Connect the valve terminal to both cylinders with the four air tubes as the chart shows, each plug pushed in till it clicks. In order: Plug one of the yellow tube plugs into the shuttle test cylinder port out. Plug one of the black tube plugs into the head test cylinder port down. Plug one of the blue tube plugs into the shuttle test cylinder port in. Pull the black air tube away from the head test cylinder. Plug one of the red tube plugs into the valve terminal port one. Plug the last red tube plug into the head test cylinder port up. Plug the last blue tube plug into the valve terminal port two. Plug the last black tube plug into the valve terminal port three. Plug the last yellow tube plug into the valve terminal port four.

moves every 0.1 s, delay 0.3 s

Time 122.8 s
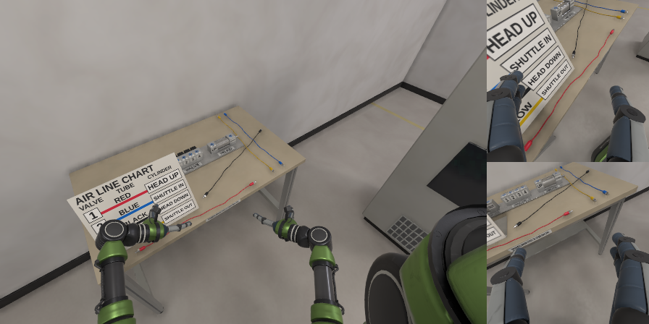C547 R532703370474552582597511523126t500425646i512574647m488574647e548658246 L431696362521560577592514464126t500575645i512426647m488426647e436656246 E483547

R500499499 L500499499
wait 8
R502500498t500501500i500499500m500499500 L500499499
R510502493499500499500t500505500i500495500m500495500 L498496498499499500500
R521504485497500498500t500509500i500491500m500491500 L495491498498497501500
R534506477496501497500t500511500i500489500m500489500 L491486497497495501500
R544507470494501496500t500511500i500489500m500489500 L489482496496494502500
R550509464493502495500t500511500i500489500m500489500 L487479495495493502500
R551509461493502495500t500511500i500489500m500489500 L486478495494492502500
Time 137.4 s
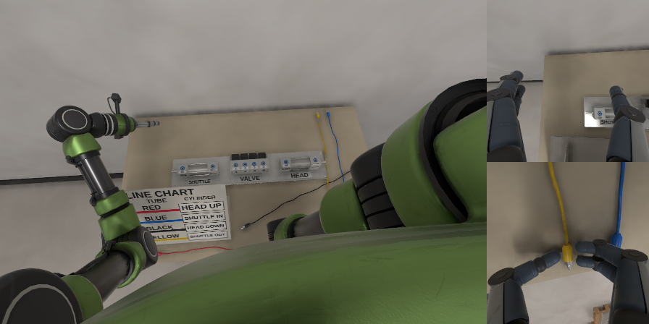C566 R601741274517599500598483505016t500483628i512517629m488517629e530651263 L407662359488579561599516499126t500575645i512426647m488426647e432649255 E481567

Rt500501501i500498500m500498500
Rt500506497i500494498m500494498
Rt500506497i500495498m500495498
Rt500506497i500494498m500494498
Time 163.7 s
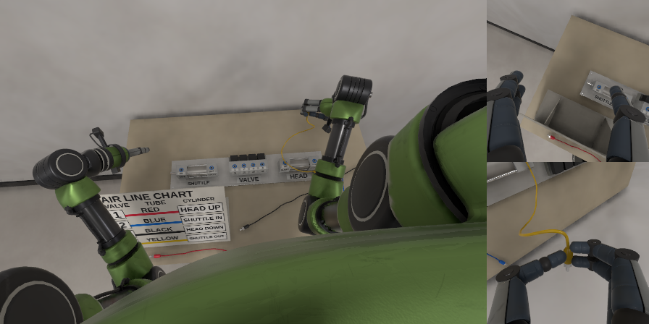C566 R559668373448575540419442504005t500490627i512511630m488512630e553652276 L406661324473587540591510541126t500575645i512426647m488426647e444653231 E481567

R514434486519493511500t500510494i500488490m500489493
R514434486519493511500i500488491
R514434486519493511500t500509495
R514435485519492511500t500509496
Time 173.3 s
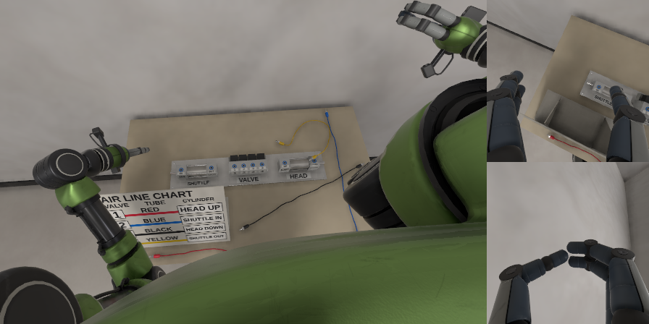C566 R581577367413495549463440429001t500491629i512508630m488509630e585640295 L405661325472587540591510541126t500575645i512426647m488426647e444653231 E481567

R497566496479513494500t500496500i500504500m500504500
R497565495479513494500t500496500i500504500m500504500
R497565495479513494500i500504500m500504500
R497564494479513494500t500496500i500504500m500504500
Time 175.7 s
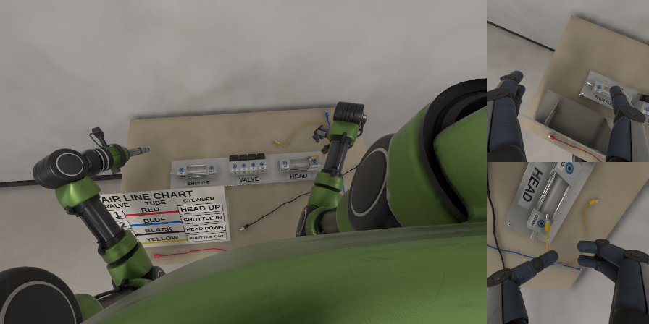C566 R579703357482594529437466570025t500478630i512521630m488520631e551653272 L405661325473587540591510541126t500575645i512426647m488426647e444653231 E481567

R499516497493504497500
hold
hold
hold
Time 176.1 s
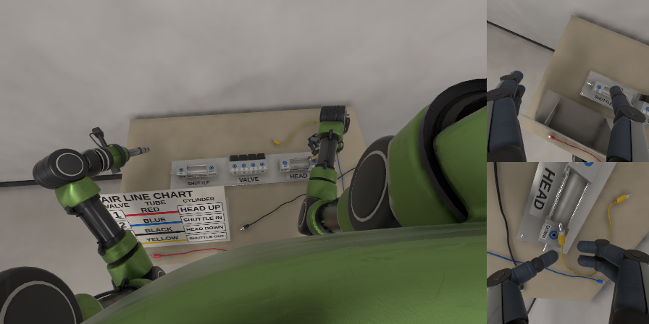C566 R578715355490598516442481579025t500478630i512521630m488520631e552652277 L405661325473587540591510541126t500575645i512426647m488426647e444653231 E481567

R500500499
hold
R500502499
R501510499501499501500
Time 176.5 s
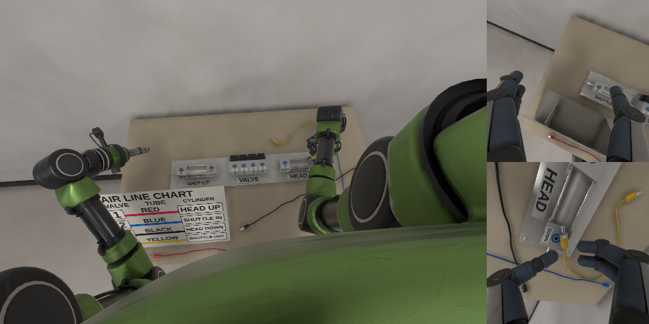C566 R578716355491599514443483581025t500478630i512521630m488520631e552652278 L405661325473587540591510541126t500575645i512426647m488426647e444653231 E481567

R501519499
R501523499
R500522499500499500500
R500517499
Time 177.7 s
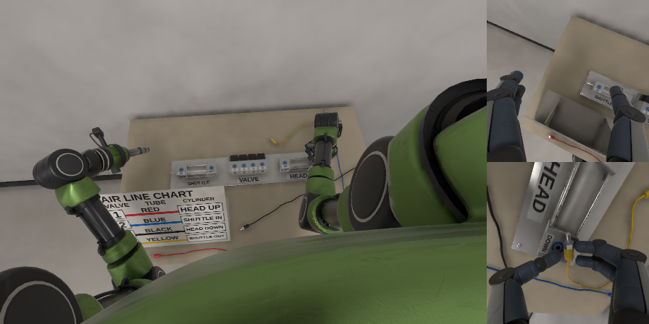C566 R579726355490599514442483580016t500483628i512517631m488516631e553652279 L405661325473587540591510541126t500575645i512426647m488426647e444653231 E481567

Rt500501500i500499499m500499499
Rt500505498i500498498m500499498
Rt500508497i500496497m500497497
R500500499
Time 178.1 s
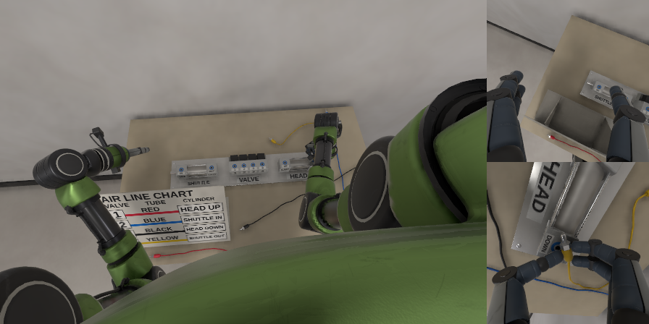C566 R578726355490599514442483580010t500485628i512512631m488512631e553652279 L405661325473587540591510541126t500575645i512426647m488426647e444653231 E481567

R500496499t500505498i500496498
R500491499t500503500i500497499m500497499
R500483499
R500479501500498500500t500503499
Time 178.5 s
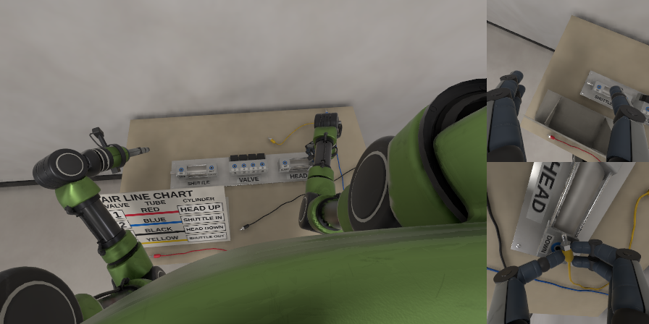C566 R578726355490599514442483580008t500488627i512513630m488512630e553652279 L405661325473587540591510541126t500575645i512426647m488426647e444653231 E481567

R501479503500493500500t500504498i500496498
R502483508501486500500
R503489513501481500500
R503494518501478501500
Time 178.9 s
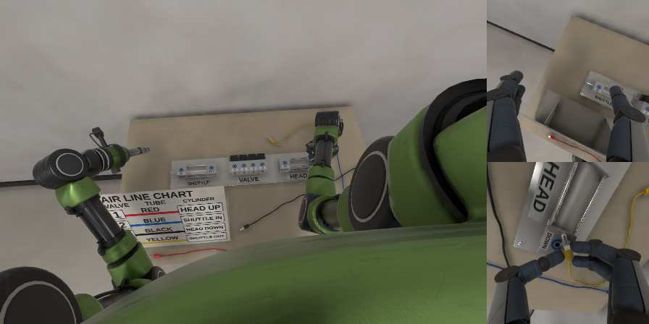C566 R578722355490599514442483580008t500487629i512513630m488512630e553652278 L405661325473587540591510541126t500575645i512426647m488426647e444653231 E481567

R504499521501477500500
R504503522502476500500
R505506522502476500500
R505508522502476500500
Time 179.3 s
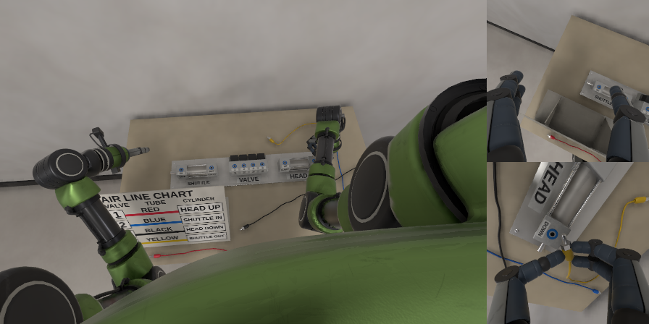C566 R579718359487598513429482568008t500488628i512513630m488512630e553652280 L405661325473587540591510541126t500575645i512426647m488426647e444653231 E481567

R505509522501476500500
R504509522501476500500t500505498i500495498m500496498
R504510522501476500500t500504498
R504510522502476500500t500505497m500495498
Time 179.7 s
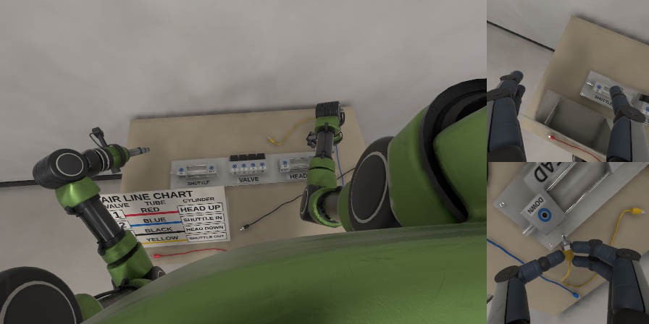C566 R581720366483598510413481545008t500488628i512513630m488512630e554650286 L405661324473587540591510541126t500575645i512426647m488426647e444653231 E481567

R504510521501476499500t500504498m500496498
R504510521501476499500t500505498m500495498
R504511521501476499500t500505497i500494497
R504511522501476499500i500495497
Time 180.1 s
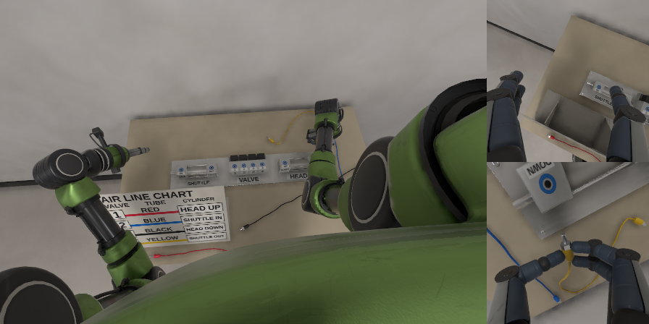C566 R582723373481598506405480523007t500488628i512513631m488512630e555649291 L405661324473587540591510541126t500575645i512426647m488426647e444653231 E481567

R503511521500476499500
R503511520500476499500t500506497i500494497m500495497
R503511519500476499500
R502511518500477499500
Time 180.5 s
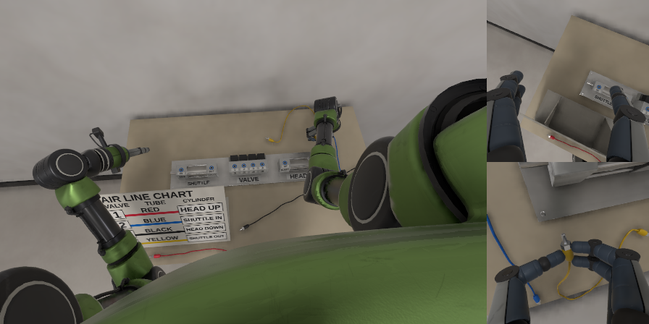C566 R583727381481598501402481494007t500488628i512512630m488512631e557646299 L405661324473587540591510541126t500575645i512426647m488426647e444653231 E481567

R502511515500478499500t500505498i500495498
R501510512500481499500t500504498
R501509508500484499500i500496498m500496498
R501506505501489499500
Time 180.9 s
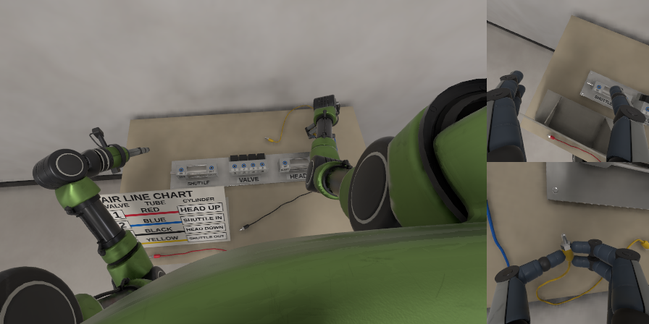C566 R584731387482598495406482470007t500488628i512512630m488512631e559643305 L405661324473587540591510541126t500575645i512426647m488426647e444653230 E481567

Rt500504498
hold
hold
hold
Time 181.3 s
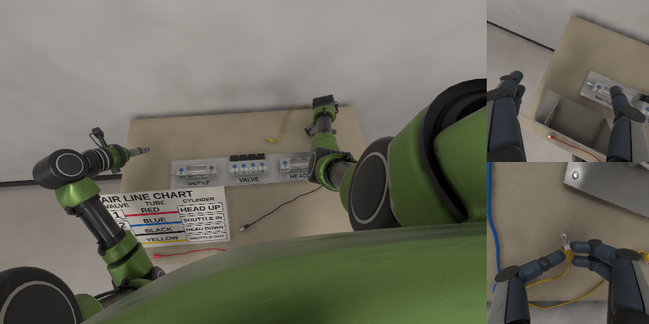C566 R584734389484598492412482455007t500488628i512513631m488512631e559642308 L405661324473587540591510541126t500575645i512426647m488426647e444653230 E481567

hold
R500499499500499500500
R500499500
hold
hold
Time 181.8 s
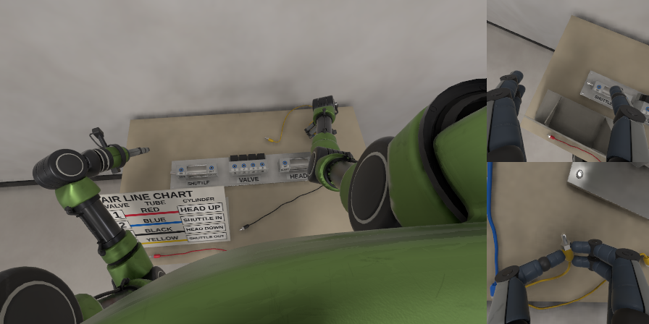C566 R585735390485599492413483453007t500488628i512513631m488512631e560642308 L406661324473587540591510541126t500575645i512426647m488426647e444653230 E481567

hold
R499505499
R499511499
R499516499
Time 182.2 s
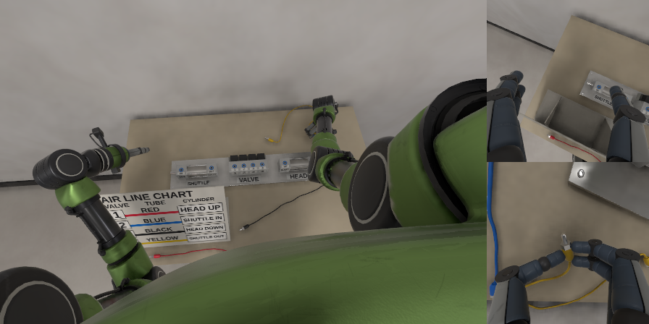C566 R585735390485599492414483452007t500488628i512513631m488512631e560642309 L405661324473587540591510541126t500575645i512426647m488426647e444653230 E481567

R499516499t500503499i500497499m500497499
R499512498t500501500i500499500m500499500
Rt500499500i500501500m500501500
R500502498t500498500i500502500m500502500
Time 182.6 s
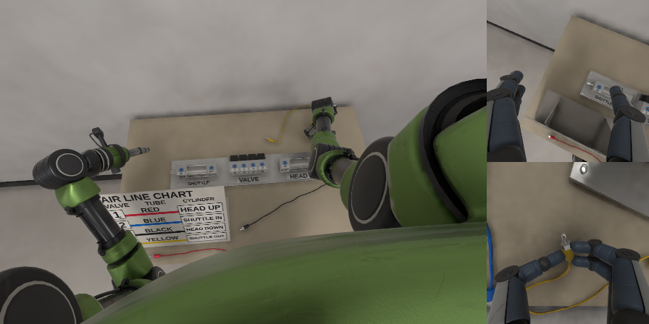C566 R584739390485599492414483453007t500488628i512513631m488512631e560640311 L406661324473587540591510541126t500575645i512426647m488426647e444653230 E481567

Rt500497499i500503499m500504499
Rt500496500i500504500m500505500
Rt500492501i500508500m500508500
Rt500492501
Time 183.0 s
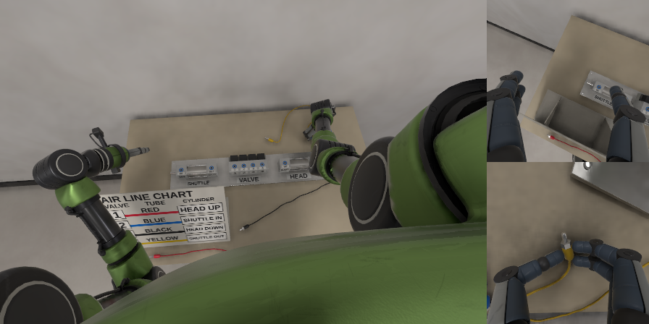C566 R584741390485599492414483452011t500486629i512514631m488514631e560639312 L405661324473587540591510541126t500575645i512426647m488426647e444653230 E481567

hold
hold
hold
hold
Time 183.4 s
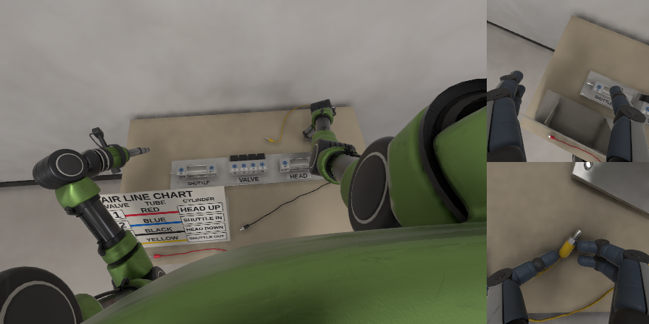C566 R584741390485599492414483452026t500479629i512521631m488521631e561639313 L406661324473587540591510541126t500575645i512426647m488426647e444653230 E481567

hold
Rt500499501
hold
hold
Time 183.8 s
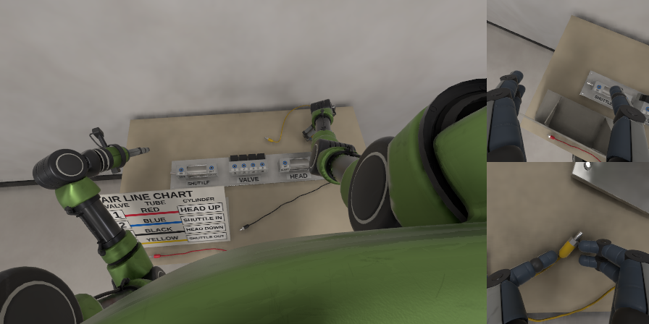C566 R584741390485599492414483452028t500477629i512523631m488522631e561639313 L406661324473587540591510541126t500575645i512426647m488426647e444653230 E481567

Rt500498501
hold
hold
hold
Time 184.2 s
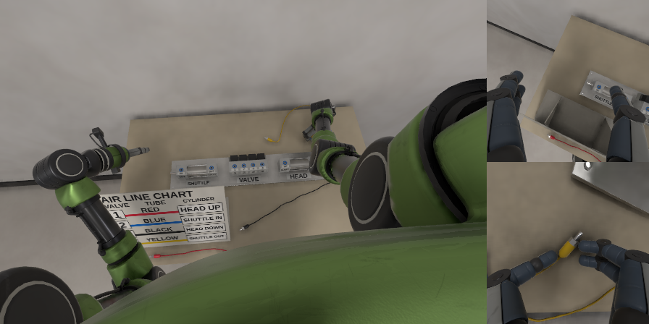C566 R584740390485599492414483452028t500477629i512523631m488522631e561639313 L406661324473587540591510541126t500575645i512426647m488426647e444653230 E481567

hold
hold
hold
hold
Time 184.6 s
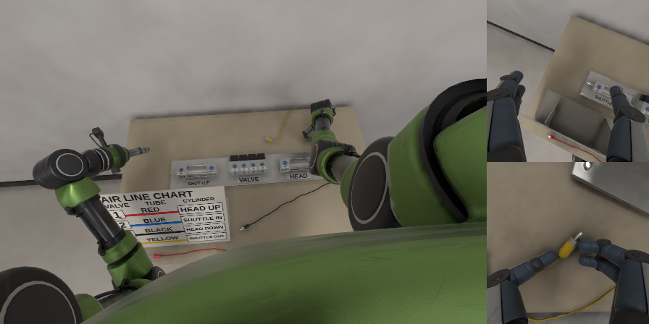C566 R584740390485599492414483452028t500477629i512523631m488522631e561639313 L406661324473587540591510541126t500575645i512426647m488426647e444653231 E481567

hold
hold
hold
R499496499499501500500t500495501i500502500m500503500
